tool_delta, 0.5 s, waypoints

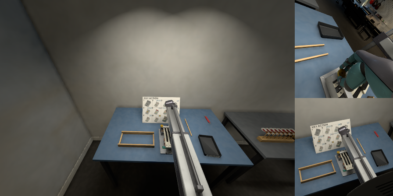R 266 759 648, -4 100 6, 50 7 -86, 21, tips 15 28 121, 24 64 123, 6 64 123, -9 31 75, -17 31 66. Base. Camera 872, 0 56 83, 100 0 0

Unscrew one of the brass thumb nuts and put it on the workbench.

R501500500500493414484t502517494i498489497m500492497r500498493l501499493 B500500500
